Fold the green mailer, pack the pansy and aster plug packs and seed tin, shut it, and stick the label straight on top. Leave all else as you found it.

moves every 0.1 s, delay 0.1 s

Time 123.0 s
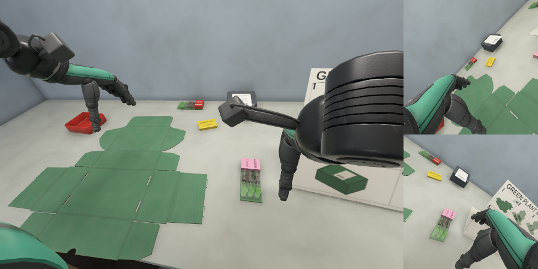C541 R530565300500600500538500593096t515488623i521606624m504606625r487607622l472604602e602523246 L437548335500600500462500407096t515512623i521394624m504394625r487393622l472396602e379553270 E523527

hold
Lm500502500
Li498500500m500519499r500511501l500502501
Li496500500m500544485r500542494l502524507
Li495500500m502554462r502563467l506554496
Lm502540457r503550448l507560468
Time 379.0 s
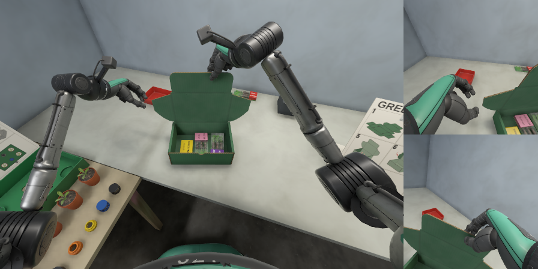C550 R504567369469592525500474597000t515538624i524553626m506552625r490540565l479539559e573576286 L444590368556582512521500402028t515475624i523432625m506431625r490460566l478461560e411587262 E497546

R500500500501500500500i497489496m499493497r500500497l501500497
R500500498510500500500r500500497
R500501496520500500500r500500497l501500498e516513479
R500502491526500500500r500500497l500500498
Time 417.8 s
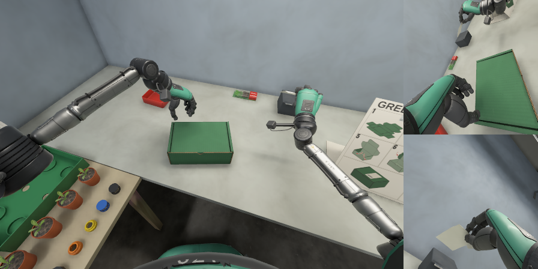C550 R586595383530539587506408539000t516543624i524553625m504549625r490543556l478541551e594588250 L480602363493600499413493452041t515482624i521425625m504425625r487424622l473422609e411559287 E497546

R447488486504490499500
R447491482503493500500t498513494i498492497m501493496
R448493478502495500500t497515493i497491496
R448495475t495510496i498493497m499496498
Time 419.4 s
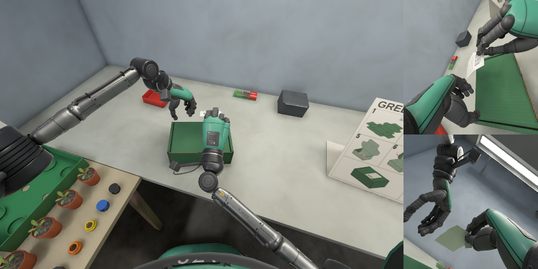C550 R500594347517533593500406534000t516542624i523553625m505550625r490543556l478542551e559602242 L480602363493600499413493452041t515482624i521425625m504425625r487424622l473422609e411559287 E497546

R488503495t496515493i499491496m500493496e493501501
Rt495513495i498493497m500494497
Rt495509496i498494498m500496498
hold
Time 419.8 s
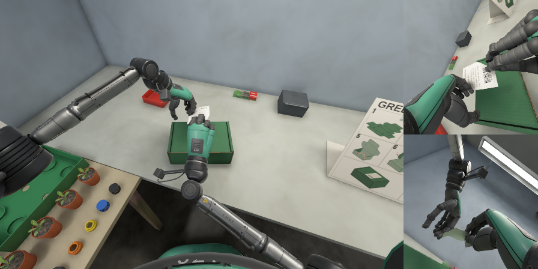C550 R495595345517533593499406534000t516543623i523552625m506549624r490543556l478542551e557602242 L480602363493600499412493452041t515482624i521425625m504425625r487424622l473422609e411559287 E497546

hold
R500501500
hold
L500500500
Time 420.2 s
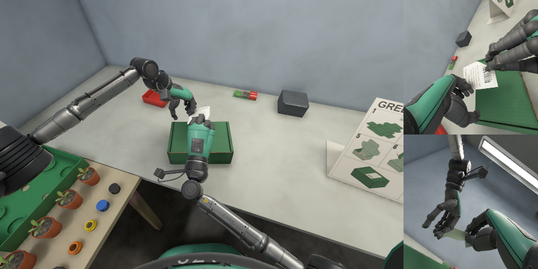C550 R495596345517533593499406534000t516543623i523552625m506549625r490543556l478542551e558602242 L480602363493600499413493452041t515482624i521425625m504425625r487424622l473422609e411559287 E497546

hold
hold
R501509499500500504500
R501518497500500508500
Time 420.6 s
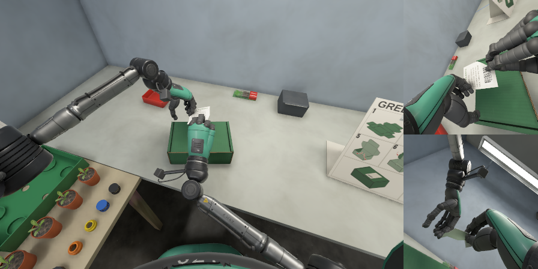C550 R495596345517533593500406534000t516543623i523552625m506549625r490543556l478542551e558602242 L480602363493600499413493452041t515482624i521425625m504425625r487424622l473422609e411559287 E497546

R501524496500500510500
R501522496500501509500
R501514498500501506500
hold
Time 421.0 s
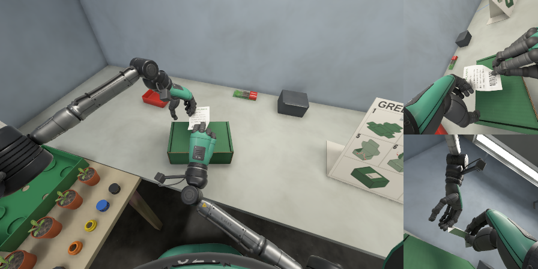C550 R495605343513535593512407534000t515543623i523553625m506549624r490543556l478542551e556603242 L480602363493600499413493452041t515482624i521425625m504425625r487424622l473422609e411559287 E497546

Li501500500m500499500
hold
L499499500
L495499500
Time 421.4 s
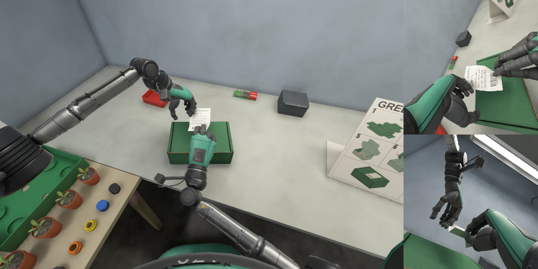C550 R495605343513535593513407534000t515543623i523553625m506549624r490543556l478542551e556603242 L480602363493600499412493452041t515482624i522425625m504425625r487424622l473422609e411559287 E497546

L490500500
L487500499
L487500499i499500500
L487499500
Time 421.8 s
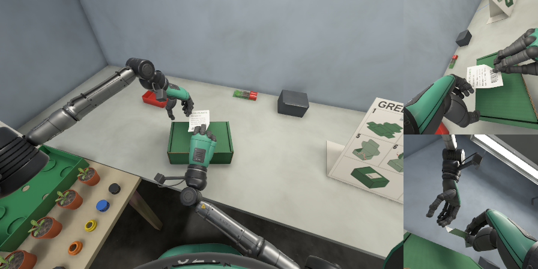C550 R495605343513535593513407534000t515543623i523552625m506549624r490543556l478542551e556603242 L476602363493600499413493452042t515482624i522425625m504425625r487424622l473422609e409559286 E497546

L488499500
L492499500
L497500500
Ri499493497m500497499
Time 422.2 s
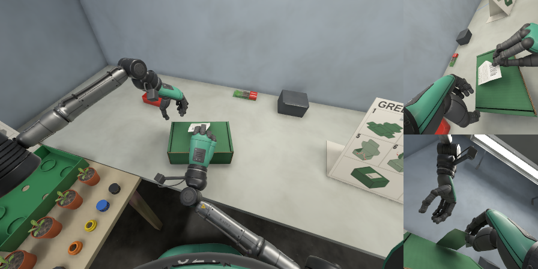C550 R495605343513535593513407534000t515543623i523552625m506549624r490543556l478542551e556603242 L472602363493600499412493452042t515482624i521425625m504425625r487424622l473422609e407559285 E497546

hold
hold
hold
R501505497498501504500
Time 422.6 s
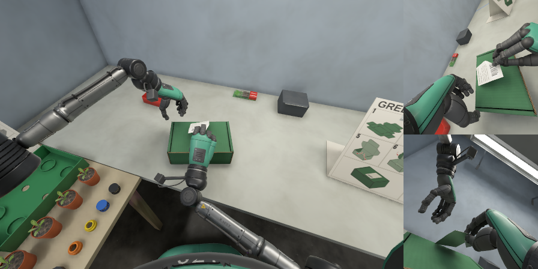C550 R495605343513535593513407534000t515543623i524551625m506550625r490543556l478542551e556603242 L472602363493600499412493452042t515482624i521425625m504425625r487424622l473422609e407559285 E497546

R503510495496502508500 L502499499
R503510494494502508500 L508499498
R502507495494501505500 L515500496
R500505496494501503500 L519502495
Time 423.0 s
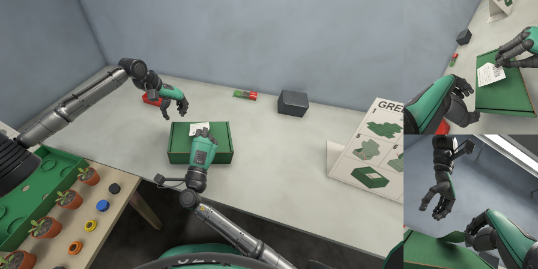C550 R496609342512542590522410539000t515543623i524551625m506550625r490543556l478542551e555603239 L474602363493600499412493452042t515482624i521425625m504425625r487424622l473422609e408560285 E497546

R500504496494501502500 L521504494
R500504497495500502500 L523507493
R501503498495500501500 L523509493500501500500
R501502498495500500500 L524509492
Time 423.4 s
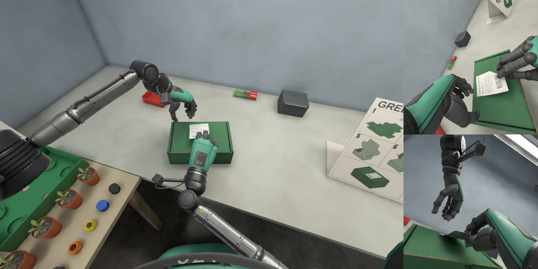C550 R496611340511549587525414545000t515543623i524551625m506550625r490543556l478542551e554603236 L483604360493600499413493452042t515482624i521425625m504425625r487424622l473422609e412562286 E497546

R500502498496500500500e502499501 L523508493
R500502498497500500500e503499503 L515505495
R500501500i498495497m500495497
L500500500
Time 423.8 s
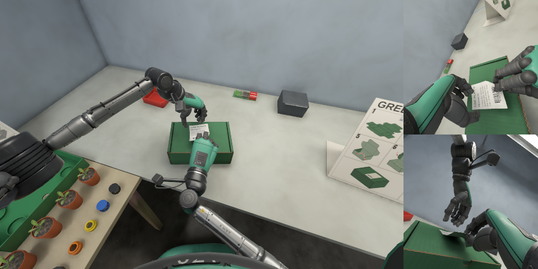C550 R496612339511554584525417550000t515543623i524551624m506550625r490543556l478542551e555603237 L490607358493600499412493453042t515482624i521425625m504425625r487424622l473422609e415563287 E497546

L500500500
Rt496512495i498492497m499493496
R500500500500502500500t497514495m499492496 L501501500
R499500501500504500500 L501503500
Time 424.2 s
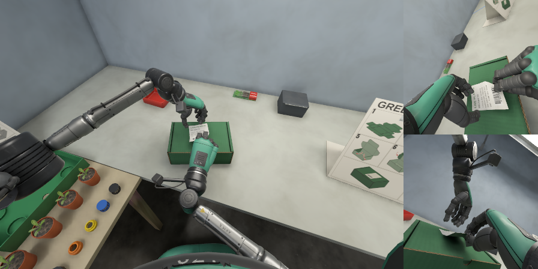C550 R496612340511554584525417550000t515543623i523551624m507550625r490543556l478542551e554603237 L490607358493600499412493453042t515482624i521425625m504425625r487424622l473422609e415563287 E497546

R498500501500506500500 L501504500
R498500501500506500500t496514494i498491496 L500504500
R499500501500506500500t496509496i499494497m499494497 L501503500
R499500501500505500500 L501503500
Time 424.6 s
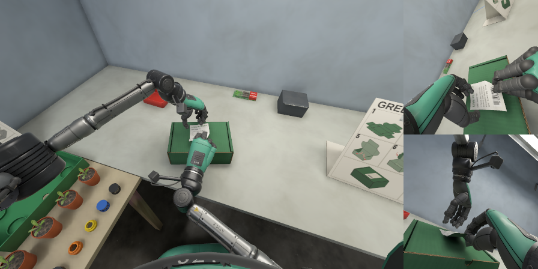C550 R496612340518554583528417548000t515543624i523551624m507551625r490543556l478542551e549603237 L491609358493600499412493453042t515482624i521425625m504425625r487424622l473422609e415564287 E497546

R499500501500504500500i499494498
hold
hold
hold
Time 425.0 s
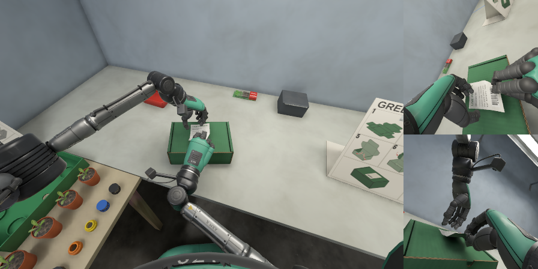C550 R495612340522553582530417546000t515543624i523551624m507550625r490543556l478542551e547603238 L491609358493600499412493453042t515482624i521425625m504425625r487424622l473422609e416564287 E497546

L500505500
L500511500
L500514499
L499513499
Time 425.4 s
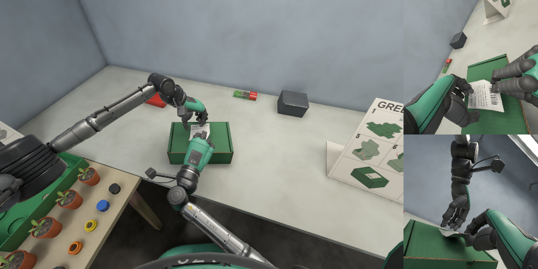C550 R495612340522553582530417546000t515543624i523551624m507550625r490543556l478542551e547603238 L491612358493600499412493453042t515482624i521425625m504425625r487424622l473422609e416565286 E497546

hold
R501501500t496510496m499493496 L500503500
Rt496512495i498493496
Rt497514494i498492496m498492495
Rt498511496i498493497m499493497 Li501498500
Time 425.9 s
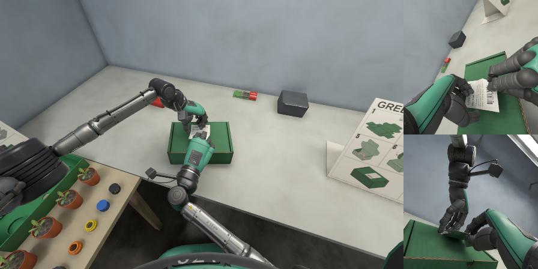C550 R495612340521553582530417546000t515543624i523552624m507550625r490543556l478542551e547603238 L491614358493600499412494453041t515482624i521426625m504425625r487424622l473422609e416566286 E497546

Rt499504499i500498500m500498499
Rt500499500i500500501m501501500
Rt500498500i500501500m500501500 Li500498501
Rt499497500i500501499m500502500
Rt499496500i500502499m500503500
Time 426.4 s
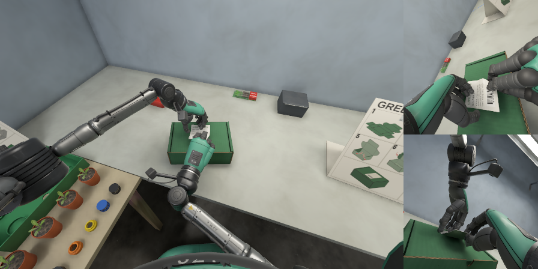C550 R496612340521553582530417546000t516543623i524554625m507552625r490543556l478542551e547603238 L491614358493600499412494453041t515482624i521426625m504425625r487424622l473422609e416566286 E497546

Rt499492501i500506500m501508500r500499501l500499501 Li500497501
Rt498486501i500509500m500513499r500499502l501498504
Rt498484502i500507501m500509500r500498506
Rt498483501r500499504l501498505 Li500498500
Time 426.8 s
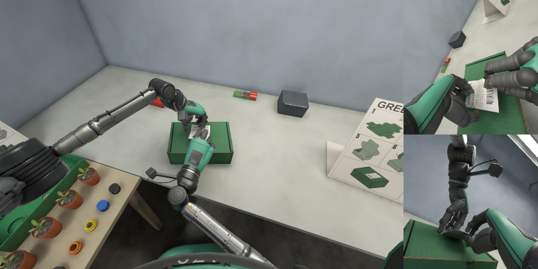C550 R495612340521553582530417546011t516536623i524562625m507563625r490542559l478540554e547603238 L491614358494600499412494453042t515482624i521425626m504425625r487424622l473422609e416566286 E497546

Rt498485502r500499506l500500503
Rt498489501m499499500r500499505l500500503
Rr500499503
Rt500499500r500500502 L499502500
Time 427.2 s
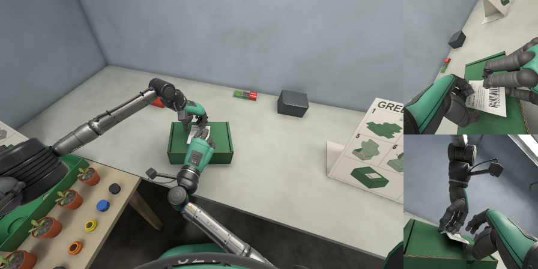C550 R496612340522554582530417547027t513521625i524563626m506563625r490540565l478540558e547603238 L491614358494600499412494453041t515482624i521426626m504425625r487424622l473422609e416566286 E497546

Rt501502500l501500501
Rt501504500 Li499497500
Rt502505500
Rt502505500l500499501
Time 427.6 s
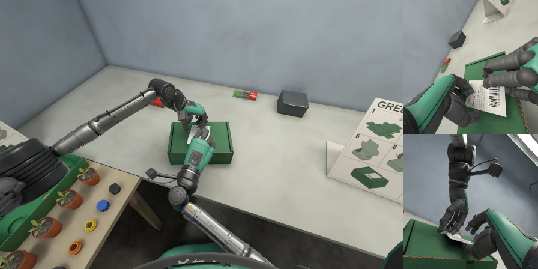C550 R496612340521553582530417546024t514524625i524563626m506563625r490541566l479540559e547603238 L491614358494600499412494453042t515482624i521425625m504425625r487424622l473422609e416566286 E497546

R500499498t502505500
R500498493t501504500
R500497489
R499496487t500502500 Li500497500
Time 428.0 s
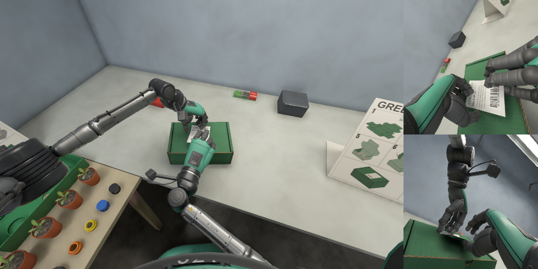C550 R496612338522554582530417547019t516529625i524563626m506563625r490541566l478539560e548603236 L491614358494600499412494453042t515482624i521425625m504425625r487424622l473422609e416566286 E497546

R500494485t499502500
R501493481
R503492478t498502499
R503492476 L499502500500500501500
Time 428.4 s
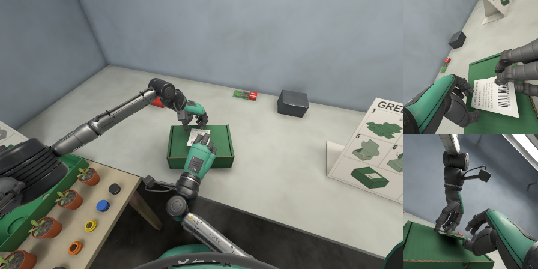C550 R496609331521554582531417546017t515531625i524563626m506563625r490541566l478539560e550603232 L491614358494600499412494453042t515482624i521424625m504425625r487424622l473422609e416566286 E497546

R503495482 Li500499501
R501498491
Rt500499500 L500502500i500500501
R500500501
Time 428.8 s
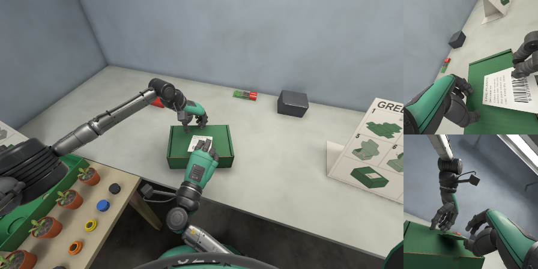C550 R497608326521553582530417546017t515531624i524563626m506563625r490541566l478539560e552603228 L491614358493600499412494453042t515482624i521424626m504424625r487424622l473422609e416566286 E497546

Rt500499500
Rt500499500
Rt500499500 L499501500
R501500501500499500500 L499496500i501500500
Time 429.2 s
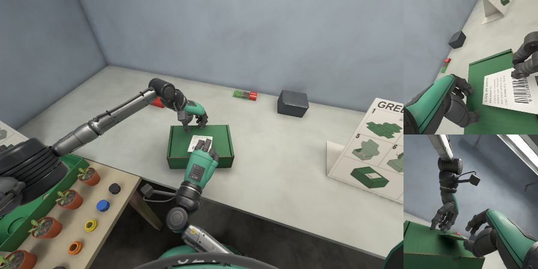C550 R497608326522553582530417546018t514530624i524563626m506563625r490541566l478539560e552603229 L491614358493600499412494453042t515482624i521424626m504424625r487424622l473422609e416566286 E497546

R501500503500498500500 L500490500
R501500504500497500500 L500486499
R501499506500497500500 L500487497i500500499
R502500508500495500500t501500500 L500491494
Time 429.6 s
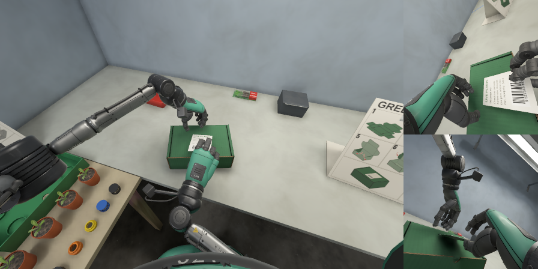C550 R497608328519554582529417547019t514529624i524563626m506563625r490541566l478539560e554603229 L491610357493600499412493453042t515482624i522425626m504424625r487424622l473422609e415564286 E497546

R502501511500493500500 L501495491500499500500i499500500
R503501512500492500500 L500498489
R503500512500493500500 L500499489e492498497
R502503509500495500500 L500499493
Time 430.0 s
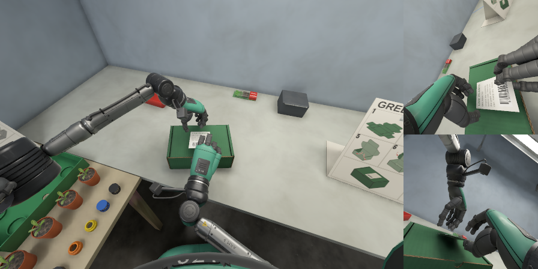C550 R498608332511554584524417550019t515529624i524563626m506563625r490541566l478539560e559603231 L491609353493600499413493452042t515482624i521425626m504424625r487424622l473422609e412564285 E497546

R501507507 L500500496
R500509505500499500500 L500502498
R500508504 L500503499
R500506502
